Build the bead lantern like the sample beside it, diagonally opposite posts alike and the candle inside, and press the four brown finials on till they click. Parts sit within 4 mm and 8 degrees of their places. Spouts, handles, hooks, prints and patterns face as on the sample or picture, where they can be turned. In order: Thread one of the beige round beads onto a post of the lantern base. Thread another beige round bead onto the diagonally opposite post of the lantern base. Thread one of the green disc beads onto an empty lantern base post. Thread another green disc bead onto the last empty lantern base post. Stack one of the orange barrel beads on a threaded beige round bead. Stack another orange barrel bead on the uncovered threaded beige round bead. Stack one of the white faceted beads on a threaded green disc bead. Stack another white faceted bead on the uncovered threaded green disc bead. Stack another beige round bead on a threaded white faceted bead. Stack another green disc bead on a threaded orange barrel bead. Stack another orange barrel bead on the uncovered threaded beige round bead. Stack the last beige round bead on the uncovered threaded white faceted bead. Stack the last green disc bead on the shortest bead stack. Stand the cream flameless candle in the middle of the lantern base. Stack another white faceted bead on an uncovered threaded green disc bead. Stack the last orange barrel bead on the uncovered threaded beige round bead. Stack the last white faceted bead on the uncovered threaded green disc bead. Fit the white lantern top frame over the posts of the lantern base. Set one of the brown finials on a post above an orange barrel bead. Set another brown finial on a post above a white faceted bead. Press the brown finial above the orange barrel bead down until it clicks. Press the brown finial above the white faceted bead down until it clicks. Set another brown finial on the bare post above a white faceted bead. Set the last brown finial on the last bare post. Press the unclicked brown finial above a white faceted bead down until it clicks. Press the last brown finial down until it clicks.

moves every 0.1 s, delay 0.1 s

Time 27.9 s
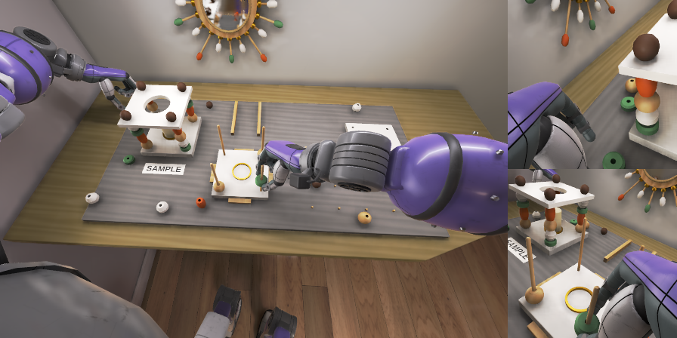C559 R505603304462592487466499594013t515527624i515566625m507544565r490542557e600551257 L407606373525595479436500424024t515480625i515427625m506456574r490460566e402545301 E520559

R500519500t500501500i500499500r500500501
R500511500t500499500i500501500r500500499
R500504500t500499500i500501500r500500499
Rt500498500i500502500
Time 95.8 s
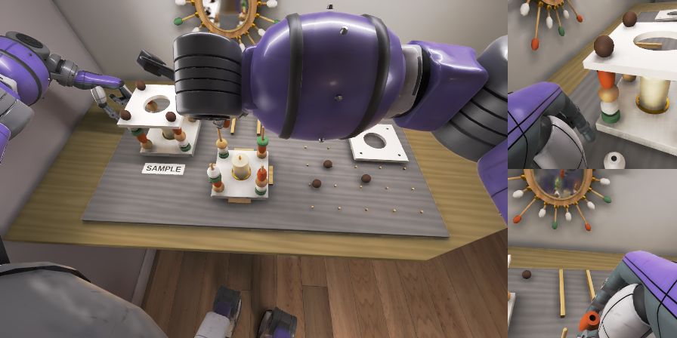C559 R485575328472595517550500587008t515530624i515561626m507545563r490543556e560531288 L406605363526591468423500436021t515478624i515427625m506457574r490460566e403546301 E520559

hold
R493501504499500500500 L503507497
R487503508498500501500 L506514494
R486504508497500501500 L506517492
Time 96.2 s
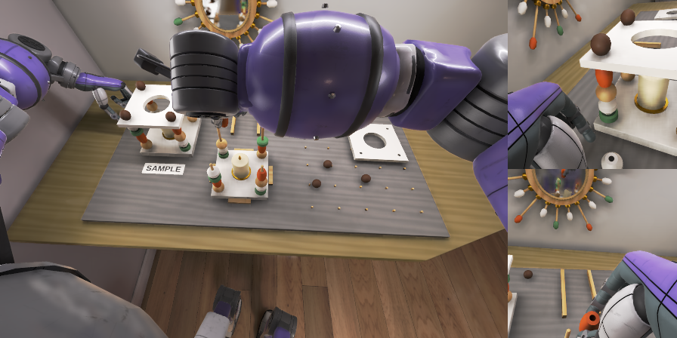C559 R482576329472595515550501587008t515530624i515561626m507545563r490543556e557531288 L407608362526591468423500436021t515478624i515427625m506457574r490460566e401547299 E520559

R490504506497500500500 L506515493t500498500i500502500
R495504503 L505512494t500496500i500504500
R499504501 L503507497
R501506501 L501503499t500496500i500504500
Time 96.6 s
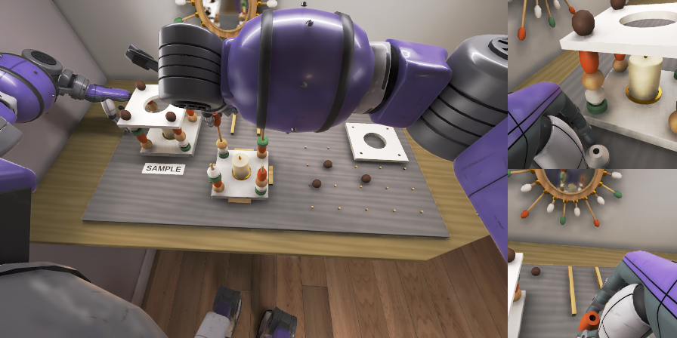C559 R479578331472595513550503587008t515530624i515561626m507545563r490543556e554532289 L409613359526591468423500436017t515475624i515430625m506457574r490460566e399550296 E520559

R500508501 Lt500497500i500504500
R500512500 Lt500497500i500504500
R500517500 Lt500497500i500504500
R501523500 Lt500501500i499500500
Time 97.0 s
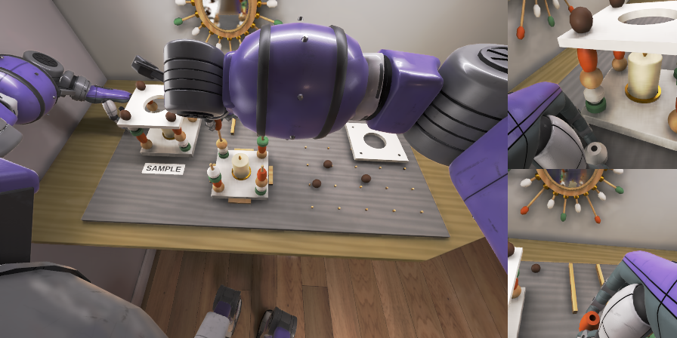C559 R479583331472595513550503586008t515530624i515561626m507545563r490543556e554534288 L409614359526591469423500436013t516473624i515434625m506457574r490460566e399550296 E520559

R500526500t502511497i502490497e500521496 Lt500496499i501505499m500500499
R500522500t501504499i501497499e500521496 L500498500t500490497i501510497m500500497r500500497
R500513500t500499500i500501500 L500493500t501486496i502514496
R500505500t500499500 L499483500i502512496m500500497r500500497
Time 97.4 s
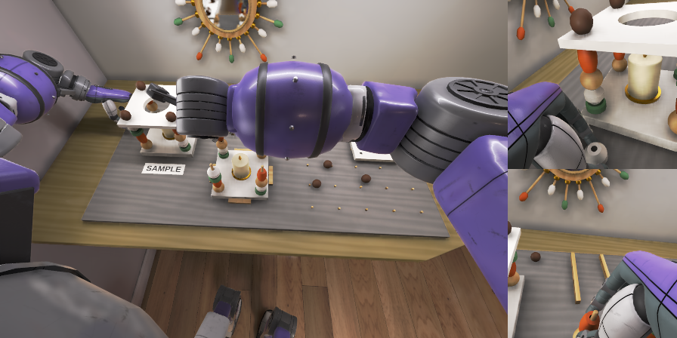C559 R479591331471595513550504586009t516529624i516562626m507545563r490543556e554541287 L409612359526591468423500436011t515472624i515435625m507456572r490460563e398549295 E520559

Rt500498500i499502500 L500471500t501487497i502513497m500500497r500500497
R501498499t500498500i499502500 L500460500m500500497
R502494499 L500452500m500500497r500500497e485474490
R505485498t500493500i500508500m500500502r500499503 L500447500i502513496m500500497r500500497
